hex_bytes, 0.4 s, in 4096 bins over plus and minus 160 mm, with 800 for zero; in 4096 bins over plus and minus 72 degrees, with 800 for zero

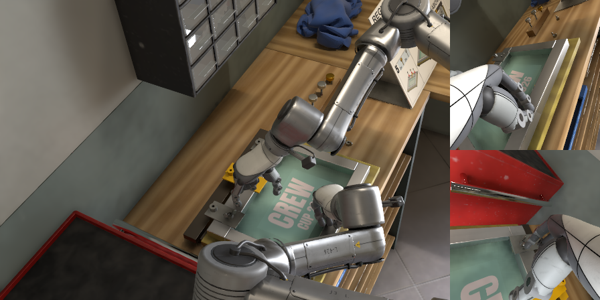R -39 1018 795, -1 100 0, -98 -1 -22, 53, tips 10 0 134, 17 93 136, 7 47 80, -11 43 71. L 136 1048 735, 0 100 1, 36 1 -93, 0, tips 18 -46 132, 24 -56 134, 6 -58 134, -11 -61 131. Base. Camera 1926, -8 73 68, 99 11 0

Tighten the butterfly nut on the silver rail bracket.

7FD8017DF8008008007358008008007F5851800800800800800800800800800800800800800FFF8057C17EC7FC81A7F3800800800800800800800800800
